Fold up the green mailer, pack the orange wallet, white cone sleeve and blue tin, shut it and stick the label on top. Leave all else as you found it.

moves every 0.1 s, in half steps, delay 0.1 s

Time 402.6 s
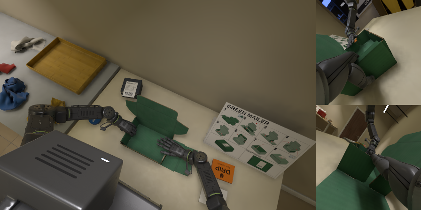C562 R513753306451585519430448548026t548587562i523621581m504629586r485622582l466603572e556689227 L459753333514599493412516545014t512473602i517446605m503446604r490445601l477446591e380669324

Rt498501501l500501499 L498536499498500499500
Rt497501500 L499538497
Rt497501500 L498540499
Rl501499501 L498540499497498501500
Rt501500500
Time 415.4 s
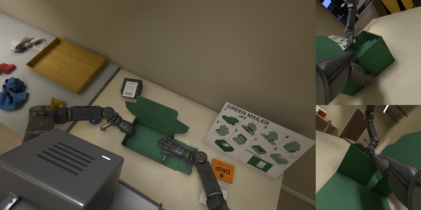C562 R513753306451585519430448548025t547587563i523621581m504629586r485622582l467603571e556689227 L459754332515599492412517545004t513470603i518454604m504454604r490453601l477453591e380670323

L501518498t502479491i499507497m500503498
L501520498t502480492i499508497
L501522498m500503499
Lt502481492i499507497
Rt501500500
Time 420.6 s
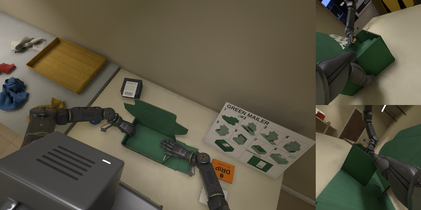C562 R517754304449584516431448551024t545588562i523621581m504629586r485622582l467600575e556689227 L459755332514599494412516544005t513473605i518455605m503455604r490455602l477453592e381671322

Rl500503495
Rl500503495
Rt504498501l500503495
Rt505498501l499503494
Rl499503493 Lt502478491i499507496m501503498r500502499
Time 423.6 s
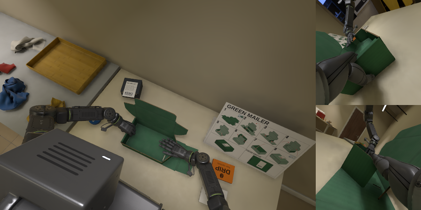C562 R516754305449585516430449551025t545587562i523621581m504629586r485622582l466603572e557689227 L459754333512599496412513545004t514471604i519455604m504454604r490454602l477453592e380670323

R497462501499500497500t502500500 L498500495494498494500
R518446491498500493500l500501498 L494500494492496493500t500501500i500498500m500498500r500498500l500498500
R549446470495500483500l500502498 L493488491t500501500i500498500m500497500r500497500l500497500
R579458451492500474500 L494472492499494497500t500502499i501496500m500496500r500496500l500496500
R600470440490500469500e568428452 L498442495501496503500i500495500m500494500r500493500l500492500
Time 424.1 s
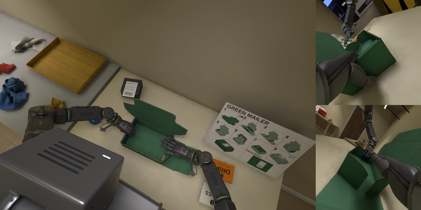C562 R520746302455588514427455552025t547587563i523621581m504629586r485622582l466604571e562685223 L458753332515599492411517543011t513475604i519452604m504452604r490452602l477451592e379670322

R610474435489498464500 L501414496502498505500t500501500i499495501m500495501r500494500l500494500
R612476433487498464500l500501499 L515402493505496510500t499500501i498496501l500496500
R610476433488498462500 L538406483504492512500
R610478433488500462500 L568432469505488515500
R610482433488500462500 L593464458505482515500
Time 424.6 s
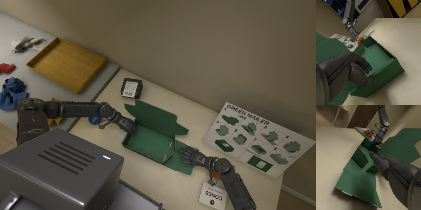C562 R545740288481598506418481554025t547587563i523621581m504629586r485622582l466604570e576668212 L462735330509600496409510539018t513477605i518446605m504446605r490445602l477444592e374661325

R609502437483500462500 L596510457505482510500
R605528443482500462500 L580554465504484508500
R586546454480500466500 L550584477502490505500
R566552464483500471500 L521598488501494503500
R540540478488498481500 L504586495
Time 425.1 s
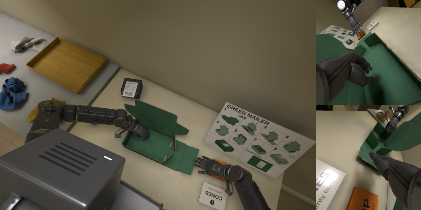C562 R569744276508600495417510555025t547587562i523621581m504629586r485622582l466604570e580658206 L479743323501600499405502530018t512476605i518446605m504446605r490445602l477444592e387670328

R519522490 L496566499
L496546499
L496536499
L496526499
hold
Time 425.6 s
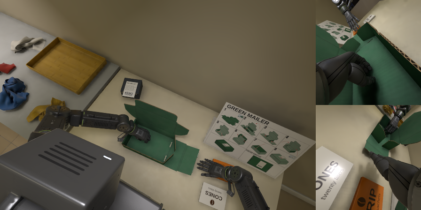C562 R573748274514599491417517553025t547587562i523621581m504629586r485622582l466604570e579660207 L479755323502600499404502529018t513476605i518446605m504446605r490445602l477444592e392676325

hold
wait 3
L499510497
R497498501
hold
hold
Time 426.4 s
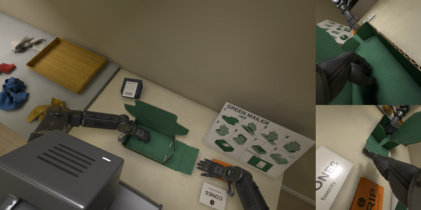C562 R572748274514599491417517553025t547587562i523621581m504629586r485622582l466604570e579660207 L479755323501600500404501529018t513476605i518446605m504446605r490445602l477444592e392676325

hold
R486480516494494492500
R472462532490486481500
R449454548484482473500 Lt499499500
R430462554482484466500e502514562
R411482556479490463500e491532580
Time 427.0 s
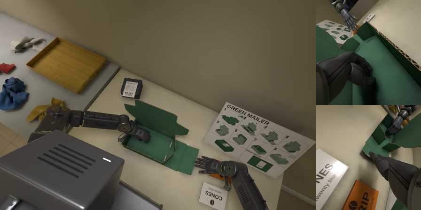C562 R570745277521597488416524548025t547587562i523621581m504629586r485622582l466605570e580660211 L479755323501600500404501529018t513477605i518446605m504446605r490445602l477444592e392676325

R398500555480496461500
R397508553483500464500
R401510548489500471500e467538599 Lt499499500
R411506541493500483500e476516593
R420504535e483498585
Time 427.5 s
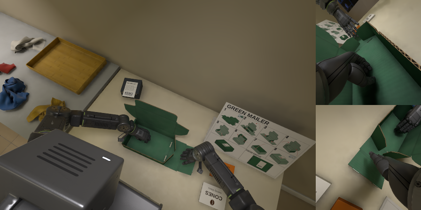C562 R551742288547585476424553538025t547587562i523621581m504629586r485622582l466605570e575669230 L479755323501600500404501529018t513476604i518446605m504446605r490445602l477444592e392676325

R427502534499500497500e486490578 Lt498499500
R427500532e484486577
R427500532e479484577
R429500532e475490572
R434500530e473492565
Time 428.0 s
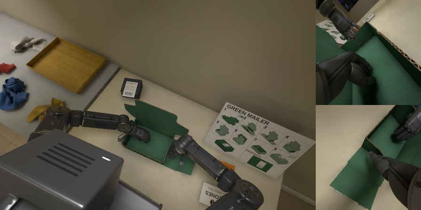C562 R532743297552581475427558537025t547587562i523620582m504629585r485622582l466605570e571668248 L479755323501600500404501529018t513476604i518446605m504446605r490445602l477444592e392676325

R447500524e477492553 Le503500503
R490498505i500501499l500499501e500484519
R536498483t499500500 Lt498499500
R569498467i500499500
R580498460i500499500
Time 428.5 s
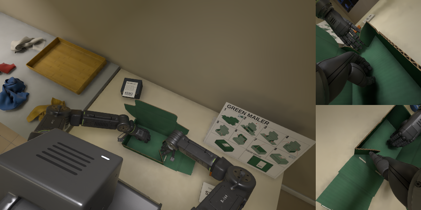C562 R525743300552581474427558537026t547587563i523621581m504629585r485622582l467603572e569665256 L479755323501600500404501529017t513476604i518446605m504446605r490445602l477444592e393676326

R584498460501500503500
R586496460501500504500i500501500 Lt498499501i500499500
R594490457504500512500
R606484450510500520500
R617480444514502526500i500500499
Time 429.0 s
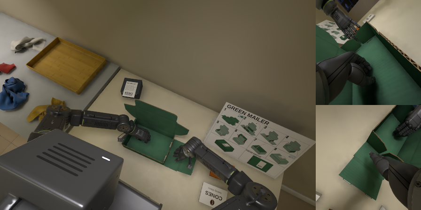C562 R544742292549584476425555537026t546587563i523621581m504629585r485622582l466603571e578659242 L479755323501600500404501529017t513476605i518445605m504446605r490445602l477444592e393676326

R620484440517502531500
R610504439518506534500
R595528440520512534500i500501499
R574542447519516530500i500502498 Lt499499499
R553546457515516524500i500501498
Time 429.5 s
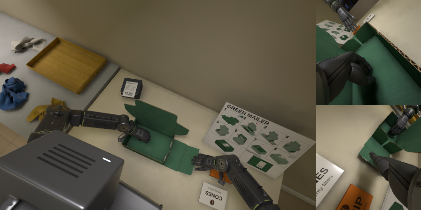C562 R565741281530594484416533543025t546587563i522619583m504629585r485622582l466603571e585651218 L479755323501600500404501529018t512476605i518445605m504446605r490445602l477444592e393676326

R531532473510512514500i500502498
Ri500500499
hold
Ri500499501 Li500501500
hold
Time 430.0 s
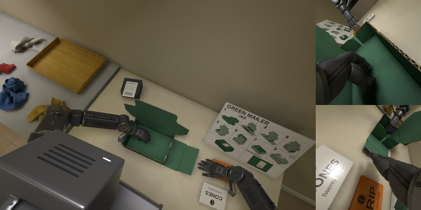C562 R574748274515598491417518553025t546587563i522621581m504629585r485622582l466603571e584652213 L479755323501600500404501529018t513476604i518445605m504446605r490445602l477444592e393676326

R497502501
R495520502
R488536504
R475540512 Lt499498500
R460532518
R446516526501498503500
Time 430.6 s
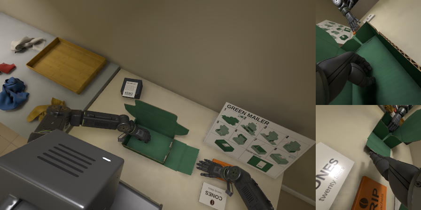C562 R572753275515598491417518553025t546587563i522620581m504629585r485622582l466603571e583655215 L479755323501600500404501529018t513477604i518445605m504446605r490445602l477444592e393676326

R437500529504498506500
R434480532510496514500 Lt498497500
R432466536515496524500
R439456536518494532500e499504497
R447454537522492535500
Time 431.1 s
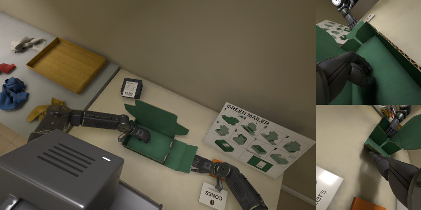C562 R559752281508600495415509552025t546587563i522620581m504629586r485622582l466603571e582658218 L479755323501600500404501529018t513476604i518446605m504446605r490445602l477444592e393676326

R448452539521492537500
R441452541521490537500m500503496
R434454545519490536500m499504496 Lt499497500
R427460544520488534500m499504495
R430468541515490529500
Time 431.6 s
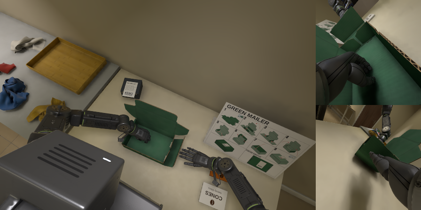C562 R547743289484598509414481547024t546587563i522620581m504627588r485622582l466603571e580661218 L479755323501600500404501529018t512476604i518446605m504446605r490445602l477444592e393676326

R439478534513492524500m500499500
R460486522507496515500m500499500e491514518
R480494510504498508500m500504494
hold
Rm500506492 Lt499498500
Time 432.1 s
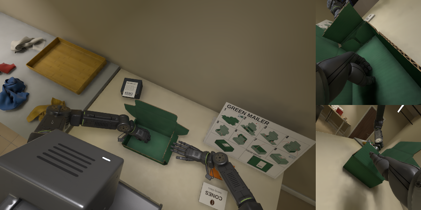C562 R534737297465592516416461539024t546587563i522620581m503626590r485622582l466603571e578666222 L479755323501600500404501529017t513476605i518446605m504446605r490445602l477444592e393676326

Rm500504493
Rt501500500m500502498
Rt509494504i499496505m500498502r500499501
Rt519473517i498487513m500492508r501495505l501499501
Rt511448532i496480517m500476516r502487512l503496505
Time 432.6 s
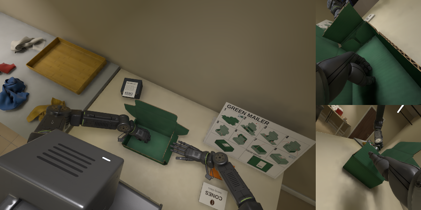C562 R534737297465592516416461538026t549586563i522620583m503629586r485622582l466603571e578666222 L479755323501600500404501529017t513476605i518446605m504446605r490445602l477444592e393676326

Rt483428537i496475517m500466517r503481515l506491509 Lt499499499
Rt451427525i497481511m500473510r503477514l507490510
Rt458452510m500483504l507489509
Rt472475499m500492501r501489504 Li500499500
Rt489491498r501493502 Lm500499500
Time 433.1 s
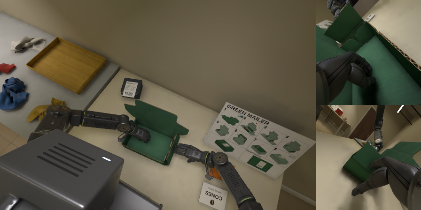C562 R534737297464592516416461539081t521495605i517589604m503591605r489594601l475591584e578666222 L479755323501600500404501529018t513476604i518446605m504446605r490445602l477444592e393676326

Rm500499500r500494501
Rt497498499r500497501l501500501 Lm499499500
R497498501t499502500i500497501m500497500r500497500l500498501
R487486506t499507501i500492501m500491500r500493500l500494504 Lt500495499i500502499m500502499
R475470510t500513501i500488500m500488500r500489500l500490505 Lt501490498i500505499m500503499
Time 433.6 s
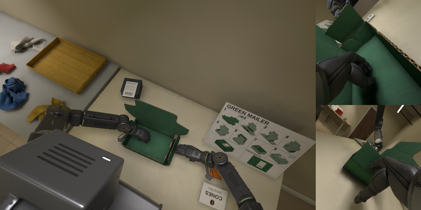C562 R534737297465592516416461539081t513490603i517587605m503588605r490587603l477587586e578666222 L479755323501600500404501529018t513476604i518446605m503445605r490445602l477444592e393676326

R468460514t500508501m500489500r500489500l500491504 Lt501487497i500506499m500503499
R462454517t500505500i501496498m500495500r500496500l500497501
R460460518t500504500i501501499m500498500r500497500l500497501 Lt500502501i500495501m500497501
R455466518i500499500m500499500 Lt499508502
R450480521t500511500i500493500m500497500 Lt499512503i500491502
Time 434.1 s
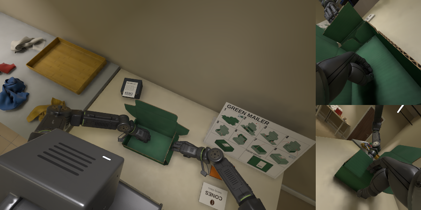C562 R527729300465592516416461539059t513503605i518574605m504574605r490575603l477575592e579663223 L479756323501600499404502529005t513468602i517451604m503448604r490445602l477444592e393676326

R445490523t500501500i500499500m500499500 Lt499512503i500492502m500496502
R445506525499500497500t500499500i500502500m500501500e492510542 Lt499513503i500492502
R447520524496500492500m500503500 Lt499513503m500497502
R454532522494500487500i500503500 Lt499514503i500494502
R460540518493500483500i500503500 Lm500497501
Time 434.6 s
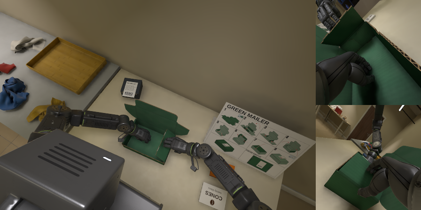C562 R517728305466593515416463539054t513506605i518572605m504573605r490574603l477574592e578665230 L479755323502600499404502529013t513472603i517445605m503446605r490445602l477444592e393676326

R468542512492500480500i500503500 Lt499514502
R475538510492500480500 Lt499514502i501496501
R485526505493500485500
Ri500499500 Li501497500
Lt499514501
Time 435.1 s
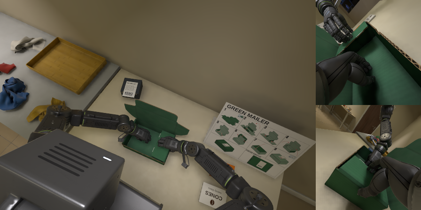C562 R511737307479597510412477541057t513505605i518575605m504573605r490574603l477574592e576665240 L480755323502600499404502529018t513474604i518444606m503444606r490445602l477444592e393676326

Rm499501501 Li500498500
Lm501500500
R497502501t500502500i500497500m500498501r500498500l500499500 Lt498513502i499500500m500501500
R497506501496500492500t500508500i500492500m500492500r500492500l500493500 Li500501500
R496514499493500485500t500511500i500488500m500488500r500489500l500491499
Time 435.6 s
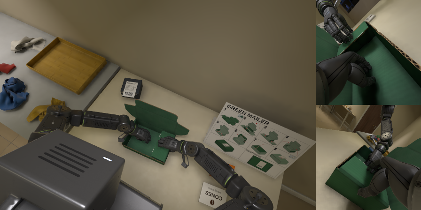C562 R511737307480597509411478541055t513506605i518572605m503573605r490573603l477572593e576665241 L480755323502600500404502529021t513477604i518443606m504444606r490445602l477444592e393676326

R499522497492500480500t500499500i500488500m500488500r500488500l500493499e499478540 Li500502500
R501528498491500482500i500488500m500487500r500488500l500493499
R501528498491500482500i500492500m500487500r500494499l500490500 Lt499512501i500502499
R503522499493500485500t501509499i500499499m500500499l500497500
R503518499493500485500
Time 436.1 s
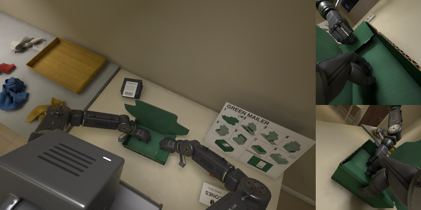C562 R511742307492600503409492542038t513506605i518555605m503556606r490557602l477558592e575662248 L480755323501600500404501529018t513476605i518445605m503445606r490445602l477444592e393676326

R505518498495500485500l500502500
R505516498t500508500i500496500m500497500r500496500l500497500
R505514498499500497500i500494500m500497500l500496500
R506512496i500494500m500497500l500496500
R506512496501500504500t500506500i500494499m500497500r500496500l500496500
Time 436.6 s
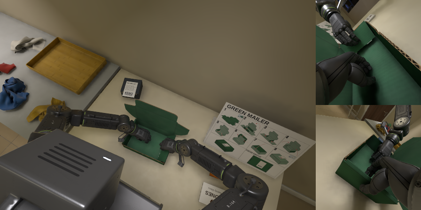C562 R513745306499600501409499542028t513516604i518555605m503558605r490554602l477556592e574661251 L480755323501600500404502529018t513476604i518446605m503445606r490445602l477444592e393676326

R508514496502500505500i500494499m500497500r500496500l500496500 Lt498512501
R508516496t500506499i500496500m500496500r500498500
R506514496503500503500t500507499i499496500m500496500l500497500
R506514496501500503500t500508498i499494499m500496499r500499500l500497500 Lt498512502
R506518496504498508500t500508498i499492498m500496499l500496500
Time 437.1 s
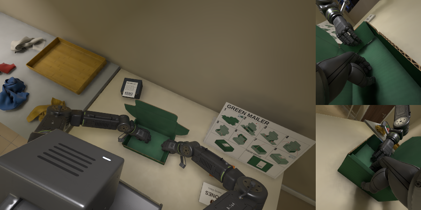C562 R514748306496600502409495542017t513523604i518552605m503553605r489552602l477551592e574663249 L479755323502600500404502529018t513476604i518446605m503445606r490445602l477444592e393676326

R508526496506500513500t501508498i500490497m501496499r500498499 Lm500501499
R508530496507500515500t501509498m501496499r500497499
R508530494506500513500t501509498
R506522496504500508500t501511497i499491497l501497499
Rt501511497i499490497m500497500
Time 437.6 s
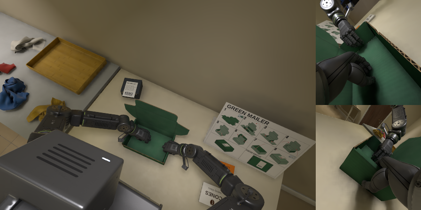C562 R515752305487599506410486540010t513527603i518549605m504550604r489550601l476549592e572669243 L479755323502600500404502529017t512476605i518446605m503446605r490445602l477444592e393676326

Ri499489497m500496500r501498500
R501508498
Rt501506499i500493498m500498500r500500501l501498500
Rt500502500i500496498m499500500l501499500
R501508498i500495498l501497499
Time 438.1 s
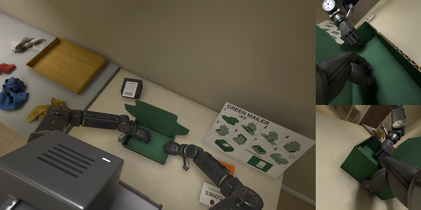C562 R515752305486599507410485540006t513529603i517547605m504548605r490549602l477548592e572670242 L479755323501600500404502529018t512476605i518446605m503446605r490445602l477444592e393676326

R501512498t501509497i500491496m500498499r500498499 Lt499512501
R501514498t502514495i500489496m500497498r500497499l500497499 Lm500499501
R501518498t502514495
R501518498t502515495i499488496m500496499
R501520498
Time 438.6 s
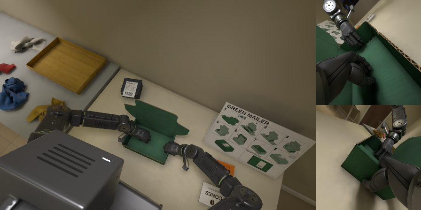C562 R515753305486599507410485540005t513530602i519546605m503547604r490547602l477548592e571671242 L479755323502600500404502529018t512476604i518446605m503445606r490445602l477444592e393676326

R501524496t501516494i498489496l500499500
R501526496 Lt499511502
R501530496
R501532498
R501534498e487518502 Lt500511501
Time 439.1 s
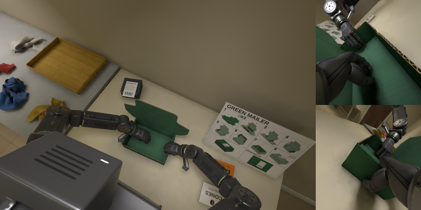C562 R515754305487599507410485540004t513530602i517546605m503547604r490548602l476548592e571671242 L479755323502600500404502529018t511476605i518446605m503445606r490445602l477444592e393676326

R501534496e487518500
Re486518497 Lt501512501
hold
Lt502512502
hold
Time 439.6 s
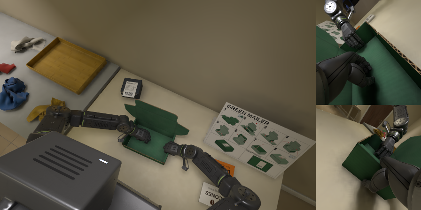C562 R515755305488599507410486540004t513530602i517546605m503547604r490547602l476548592e571671243 L479755323502600500404502529018t512476604i518446605m503445606r490445602l477444592e393676326

hold
Rt501512496i500492497 Lt502511502
R503526497t500504499i500497499m500499500r500499500l500499500
R503518497t500499500i500501500m500501500r500501500l500501500 Lt502511502
R501506496t500499500i499502500m500502500r500502500l500502500
R501482498t500499500i500502500m500502500r500503500 Lt502511502
R496454501497502501500t500499500i500502500m500503500r500503500l500502500
R490422503497502497500t500494500i500507500m500507500r500507500l500506500e532440518
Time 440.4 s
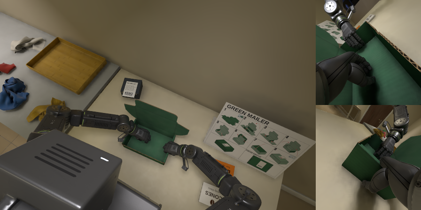C562 R515754305488599506410486541009t513527603i517548605m503549605r489549602l476550592e571670243 L479755323502600500404502529018t513476604i518446605m503445606r490445602l477444592e393676326

R485400505496502494500t500487501i500516499m500513500r500512500l500512500e538420524 Lt500510501
R483392505495506496500t500483502i500519500m500516501r500516501l500517500e534418523
R485392507494514498500i500513500m500513501r500513500e530426512 Lt500509501
R487402506490524503500t500494500l501508499e525438500 Lt500509501
R490416503489534507500t500499500r500503500l501504499
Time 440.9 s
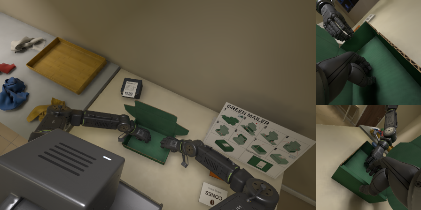C562 R514734306491600504411490545043t513511604i517567605m503566605r489566602l476567592e579655247 L479755323501600500404501529019t514477604i518446605m503445606r490445602l477444592e393676326

R492426504490540511500 Lt499508501
R492430504490542511500
R492430504490542511500
R492432504490542511500 Lm500501500
R494434504490542511500 Lt499507502
